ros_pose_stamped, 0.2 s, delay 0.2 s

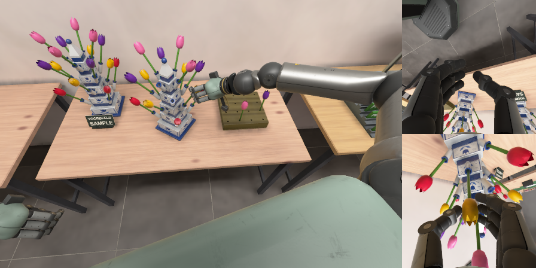R 657 -194 330, 67 47 -58, -52 85 10, 27, tips 0 -22 144, 23 20 146, 0 23 147, -23 20 146. L 349 364 275, 10 -25 -96, 71 70 -11, 14, tips 0 16 145, 23 -15 146, 0 -15 147, -23 -15 147. Base. Head -19 55. Camera 121 -23 832, 54 -18 -82, -32 -95 0
right_pose: {position: {x: 0.6570, y: -0.1935, z: 0.3297}, orientation: {x: -0.219, y: 0.861, z: 0.165, w: 0.429}}
right_gripper: {position: 0.0269}
right_thumb: {thumb_x: 0.0000, thumb_y: -0.0218, thumb_z: 0.1445}
right_index: {index_x: 0.0230, index_y: 0.0195, index_z: 0.1456}
right_middle: {middle_x: 0.0000, middle_y: 0.0227, middle_z: 0.1469}
right_ring: {ring_x: -0.0230, ring_y: 0.0195, ring_z: 0.1457}
left_pose: {position: {x: 0.3486, y: 0.3643, z: 0.2747}, orientation: {x: 0.378, y: 0.916, z: -0.096, w: 0.095}}
left_gripper: {position: 0.0135}
left_thumb: {thumb_x: 0.0000, thumb_y: 0.0165, thumb_z: 0.1450}
left_index: {index_x: 0.0230, index_y: -0.0146, index_z: 0.1463}
left_middle: {middle_x: 0.0000, middle_y: -0.0148, middle_z: 0.1466}
left_ring: {ring_x: -0.0230, ring_y: -0.0153, ring_z: 0.1467}
base: {forward: 0.0000, left: 0.0000, turn_left: 0.000}
head: {pan: -0.330, tilt: 0.967}

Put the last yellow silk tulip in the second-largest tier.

right_pose: {position: {x: 0.6649, y: -0.1867, z: 0.3116}, orientation: {x: -0.219, y: 0.860, z: 0.165, w: 0.429}}
right_gripper: {position: 0.0122}
right_thumb: {thumb_x: 0.0000, thumb_y: -0.0178, thumb_z: 0.1433}
right_index: {index_x: 0.0230, index_y: 0.0194, index_z: 0.1457}
right_middle: {middle_x: 0.0000, middle_y: 0.0167, middle_z: 0.1455}
right_ring: {ring_x: -0.0230, ring_y: 0.0194, ring_z: 0.1457}
left_pose: {position: {x: 0.3488, y: 0.3643, z: 0.2746}, orientation: {x: 0.378, y: 0.916, z: -0.096, w: 0.095}}
left_gripper: {position: 0.0141}
left_thumb: {thumb_x: 0.0000, thumb_y: 0.0168, thumb_z: 0.1446}
left_index: {index_x: 0.0230, index_y: -0.0148, index_z: 0.1463}
left_middle: {middle_x: 0.0000, middle_y: -0.0154, middle_z: 0.1464}
left_ring: {ring_x: -0.0230, ring_y: -0.0154, ring_z: 0.1467}
base: {forward: 0.0001, left: 0.0001, turn_left: 0.000}
